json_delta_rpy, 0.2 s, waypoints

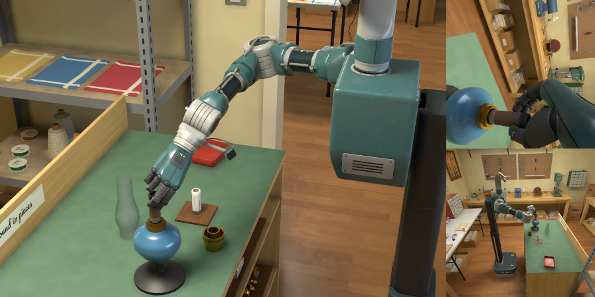R 510 97 240, 57 10 -81, -18 98 -1, 21, tips 15 27 124, 24 63 125, 6 63 125, -10 40 61, -21 39 55. Base. Camera -16 1262 1084, 26 -83 -49, -96 -29 -1

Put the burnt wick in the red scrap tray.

{"arm": {"position": {"x": 0.1, "y": -0.4, "z": 30.7}, "grip": 0.06, "thumb": {"thumb_x": 0.6, "thumb_y": 4.6, "thumb_z": -0.9}, "index": {"index_x": -0.5, "index_y": -2.7, "index_z": -0.8}, "middle": {"middle_x": -0.1, "middle_y": -1.9, "middle_z": -0.7}, "ring": {"ring_x": 0.0, "ring_y": 0.8, "ring_z": -1.5}, "little": {"little_x": 0.1, "little_y": 0.7, "little_z": -0.6}}, "base": {"forward": -0.1, "left": -0.2, "turn_left": 0.0}}
